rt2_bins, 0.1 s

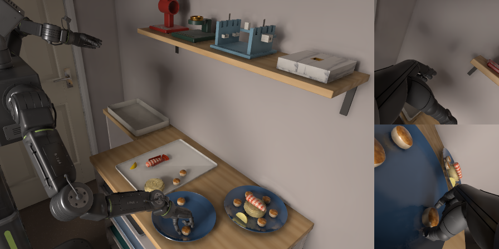R 431 -528 24, 2 -37 -93, 98 -16 9, 28, tips 13 12 105, 13 67 106, 5 36 62, -8 34 55, -18 33 50. L 468 180 605, 76 -54 -36, -54 -84 11, 81, tips 13 10 103, 18 -89 104, 3 -89 105, -11 -90 102, -24 -88 86. Base. Camera -47 -1069 903, 57 66 -49, 76 -64 3

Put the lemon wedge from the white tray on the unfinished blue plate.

0 128 129 138 129 128 129 168 128 128 128 128 128 128 128 128 128 128 128 128 128 128 128 128 128 128 128 128 128 0 128 128 128 128 128 128 128 128 128 128 128 128 128 128 128 128 128 128
